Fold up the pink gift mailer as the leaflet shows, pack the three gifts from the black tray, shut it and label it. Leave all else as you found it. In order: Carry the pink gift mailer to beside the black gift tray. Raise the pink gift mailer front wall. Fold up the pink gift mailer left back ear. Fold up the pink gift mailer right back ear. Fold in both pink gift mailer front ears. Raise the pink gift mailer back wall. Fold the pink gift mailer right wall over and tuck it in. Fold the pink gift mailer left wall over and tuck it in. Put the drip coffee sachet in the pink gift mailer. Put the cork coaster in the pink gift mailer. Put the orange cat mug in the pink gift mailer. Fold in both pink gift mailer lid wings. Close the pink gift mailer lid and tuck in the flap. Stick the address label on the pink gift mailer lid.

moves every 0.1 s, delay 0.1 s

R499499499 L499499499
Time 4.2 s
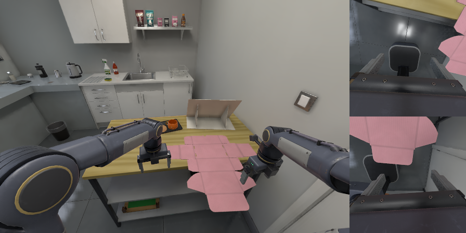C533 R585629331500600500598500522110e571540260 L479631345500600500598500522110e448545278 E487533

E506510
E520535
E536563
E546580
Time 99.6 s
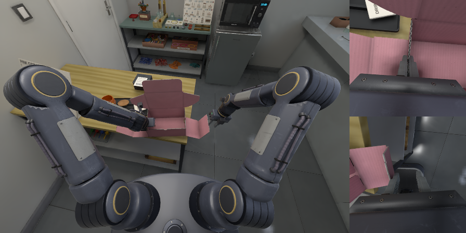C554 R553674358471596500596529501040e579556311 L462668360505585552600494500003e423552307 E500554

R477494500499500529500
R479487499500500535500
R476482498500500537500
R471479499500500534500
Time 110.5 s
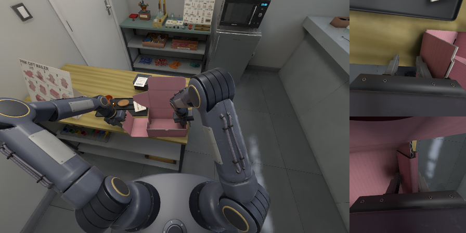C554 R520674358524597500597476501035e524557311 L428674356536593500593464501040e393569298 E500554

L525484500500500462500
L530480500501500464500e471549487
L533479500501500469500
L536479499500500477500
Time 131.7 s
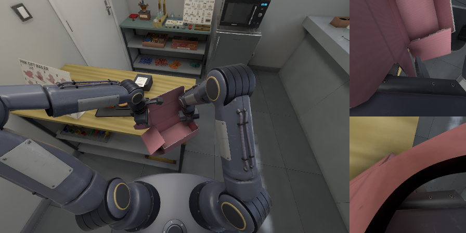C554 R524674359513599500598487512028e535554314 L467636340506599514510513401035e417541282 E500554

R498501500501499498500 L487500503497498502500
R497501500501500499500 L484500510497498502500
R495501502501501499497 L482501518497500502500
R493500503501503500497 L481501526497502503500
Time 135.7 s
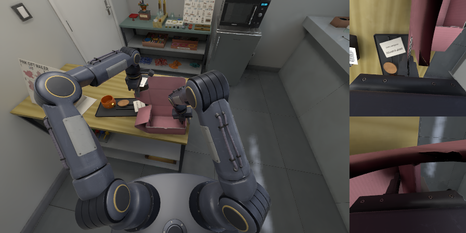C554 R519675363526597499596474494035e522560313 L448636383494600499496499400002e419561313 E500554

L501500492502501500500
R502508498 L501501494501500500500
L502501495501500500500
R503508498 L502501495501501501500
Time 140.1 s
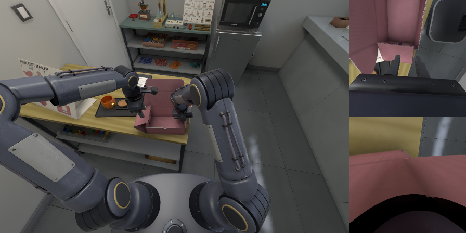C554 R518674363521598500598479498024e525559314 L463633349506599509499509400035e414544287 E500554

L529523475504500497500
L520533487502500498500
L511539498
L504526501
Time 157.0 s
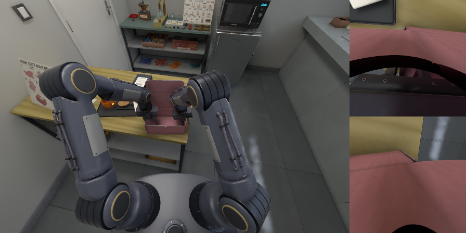C554 R519675364524597500597476499032e523560315 L463670362498600500600502500040e437554314 E500554

L495503500500500512500e520503505
L496500500500500506500e509501502
L496499499500500502500e501499500
L500499499
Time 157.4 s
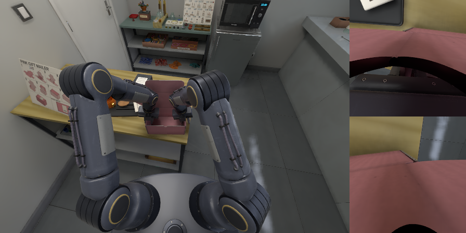C554 R519676364524597500597476499032e523560315 L460671362483599500599517500020e447555316 E500554

L501500499
L499503499
hold
hold
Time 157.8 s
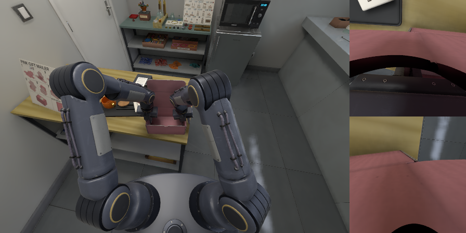C554 R519676364523597500597477499033e524560316 L461670362491600500600509499012e441554315 E500554

hold
L497505499500500511521
hold
hold
hold
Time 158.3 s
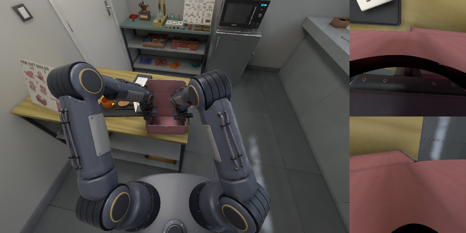C554 R519676364523597500597477499033e524560316 L461670362492600500600508499011e441554315 E500554

hold
hold
hold
L498501500500499504500
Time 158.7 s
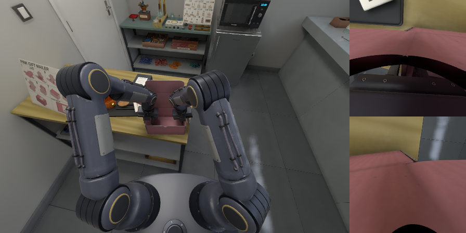C554 R519676364524597500597476499032e523560315 L460671362484599500599516499032e445555316 E500554

L496503500500499505500
L495505499500500505500
L494506499500500505500
L496508499
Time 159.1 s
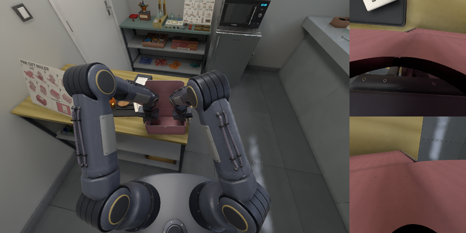C554 R519676364524597500597476499032e523561315 L458673362478597500597522500033e449556317 E500554

L497511499
L496515499
L495517499
L495516499
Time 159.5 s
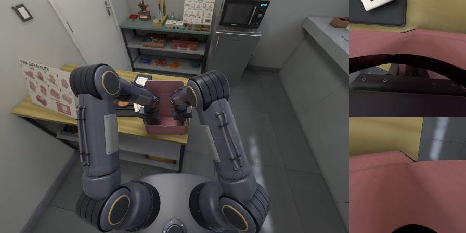C554 R518676364524597500597476499032e522561316 L458676363476597500597524500033e450558319 E500554

hold
hold
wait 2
R499502495500500503510 L502502499500500496510
R494491492500500509500 L508489499499500490500
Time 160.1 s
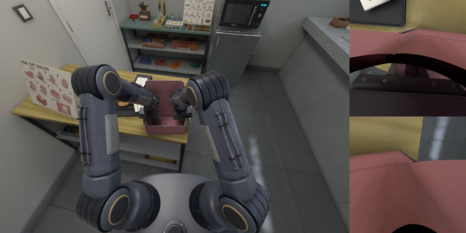C554 R518676364524597500597476499032e523560315 L458676363477597500597523500032e449557319 E500554

R492471492501499515500 L510468498500500485500
R493453495502499518500 L508450496500500482500
R497445495501500513500 L504444494500500487500
R501449495500499504497 L498449494500501495500
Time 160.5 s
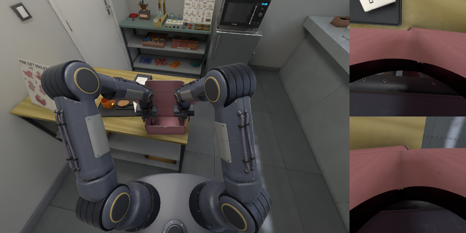C554 R516664361505600501600495500042e536551309 L461663361495600500600505499042e438551310 E500554

R504457498500494500500 L488458494500507499500
R507465499499488500500 L476468493500514500500
R508474501499480500500 L465480494500521500500
R509481502499474499500 L459489495500527500540
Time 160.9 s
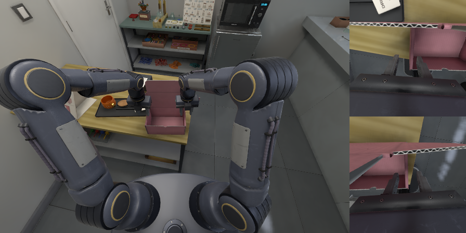C554 R517645360501600500600498509042e545543301 L456645359500600500599500489042e430544298 E500554

R509484502499472499497 L456495500500529500540
R509485503499472499500 L457498506500530500540
R510485504499472499500 L461501514500529501540
R511485504499471499500 L462504520500529501540
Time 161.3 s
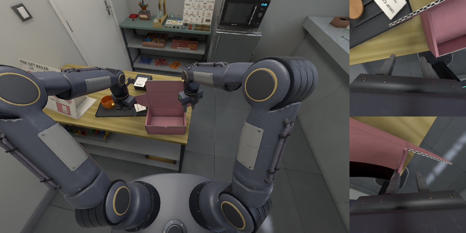C554 R521637362503600500586498552036e552542300 L436642360500600500583500445072e420545294 E500554

R510485503499472500500 L467506523500529500531
R510485503499472499500 L471507526500528500500
R510484503499472499500 L482510535500522501500
R510484504499472499500 L493514544501516501500
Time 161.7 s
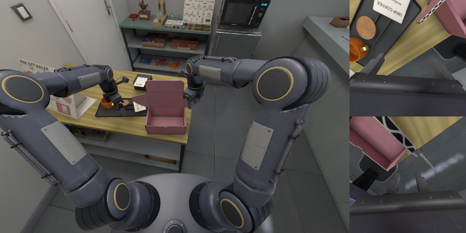C554 R525631364504600500561498579036e556541300 L423644369500600500558500419110e415551299 E500554

R510486504499472500500 L501516549501513500500
R509487505499472500500 L505517550500512500500
R507488507499473499500 L513517543500510500500
R505491512499476499500 L523518536501508501500
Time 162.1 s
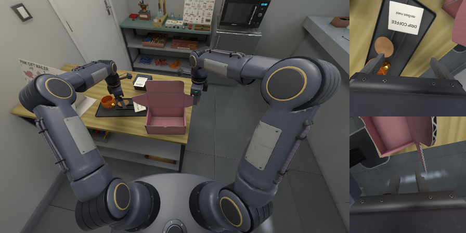C554 R529624366505600500518499598036e561542300 L422652392500600499537499407110e419570320 E500554

R500498525500486499500 L534518523502505501500
R496503536500495500500 L542519513501502500500
R496504526 L529511505
R498502509 L512503501
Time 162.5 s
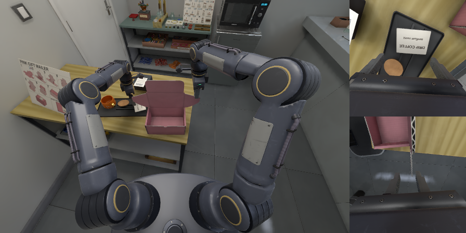C554 R529624378505600500500500600036e557548308 L436660401500600500531500405110e427577327 E500554

L501499498
hold
hold
hold
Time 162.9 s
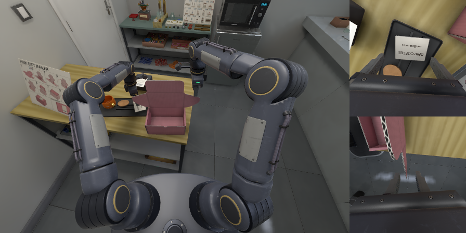C554 R528624379505600500501500600036e557548309 L437660401500600500532500405110e427577327 E500554

R500499500
hold
hold
L500500499
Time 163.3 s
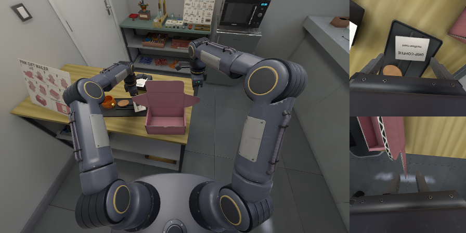C554 R528624379505600500501500600036e557548309 L437660401500600500532500405110e427577327 E500554

hold
hold
L503514493
L505528489e495508502
L504531492
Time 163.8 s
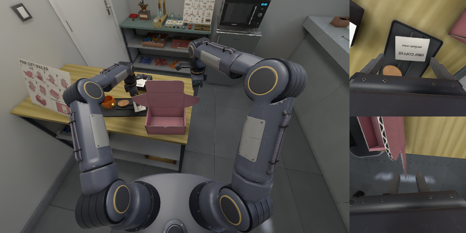C554 R528624379505600500501500600036e557548309 L438665400500600500532500405110e426579327 E500554

L502526497
R501499499 L501520498
L500515498
L500507499
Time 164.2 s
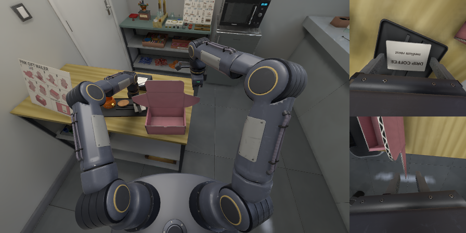C554 R528623379505600500501500600036e557548309 L439675399500600500532500405110e425582329 E500554

L500502499500500500497
hold
hold
hold
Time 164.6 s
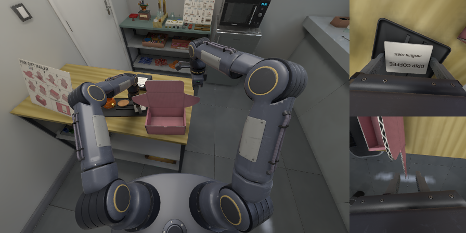C554 R528623379505600500501500600036e557548309 L438677399500600500532500405110e425583329 E500554

hold
L500499499500500500497
hold
L501499499500500500497
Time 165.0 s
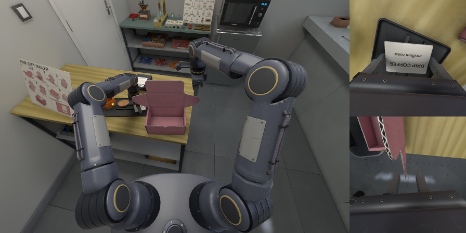C554 R528623379505600500501500600036e557548309 L438677399500600500532500405104e425583329 E500554

hold
L501499499501500500497
hold
L500499499500500501497
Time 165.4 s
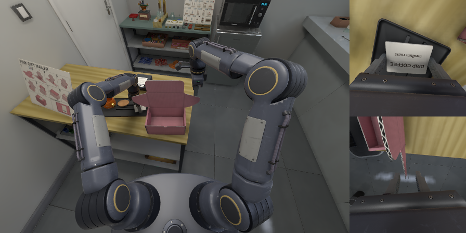C554 R528623379505600500501500600036e557548309 L439677399500600501532500405098e425583329 E500554

hold
L500499499500500500497
hold
L500499499500500500497
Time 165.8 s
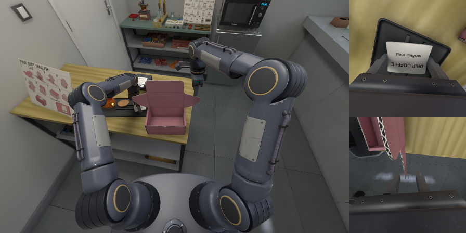C554 R528623379505600500501500600036e557548309 L438677399500600500532500405092e425583329 E500554

hold
L501499499500500500497
hold
L500499499500500500497
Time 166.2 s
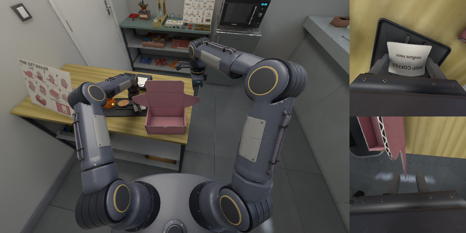C554 R528623379505600500501500600036e557548309 L438677399500600500532500405087e426583329 E500554

hold
L500499499500500500497
hold
L501499499500500500497
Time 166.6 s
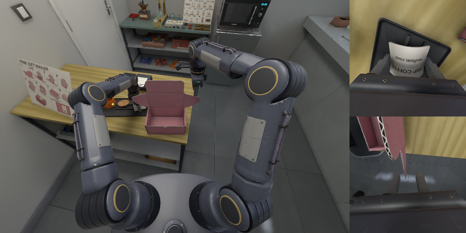C554 R528623379505600500501500600036e557548309 L438677399500600500532500405081e426583329 E500554

hold
hold
L500497499
L500486499
